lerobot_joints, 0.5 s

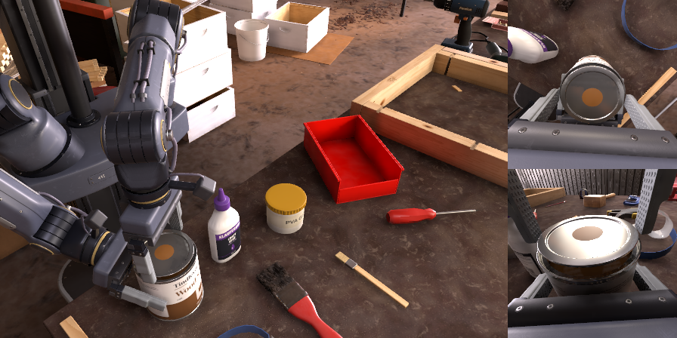R joints 28 49 14 119 137 46 -18, 557 -154 62, 82 48 -31, 50 -87 0, 105. L joints -37 73 3 36 -19 84 72, 553 -156 136, 0 1 -100, 50 -87 0, 103. Torso joints 504. Camera 973 -369 663, -54 56 -63, 73 69 -2
{"right_j1.pos": 27.6, "right_j2.pos": 48.9, "right_j3.pos": 13.7, "right_j4.pos": 118.6, "right_j5.pos": 137.0, "right_j6.pos": 46.4, "right_j7.pos": -18.2, "right_grip.pos": 96, "left_j1.pos": -37.0, "left_j2.pos": 73.4, "left_j3.pos": 2.6, "left_j4.pos": 35.6, "left_j5.pos": -18.7, "left_j6.pos": 84.0, "left_j7.pos": 71.8, "left_grip.pos": 93, "t1.pos": 504.4}

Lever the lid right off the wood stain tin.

{"right_j1.pos": 27.4, "right_j2.pos": 48.9, "right_j3.pos": 13.7, "right_j4.pos": 118.5, "right_j5.pos": 137.2, "right_j6.pos": 46.3, "right_j7.pos": -18.2, "right_grip.pos": 80, "left_j1.pos": -36.8, "left_j2.pos": 73.5, "left_j3.pos": 2.6, "left_j4.pos": 36.7, "left_j5.pos": -18.7, "left_j6.pos": 82.6, "left_j7.pos": 72.0, "left_grip.pos": 100, "t1.pos": 504.4}
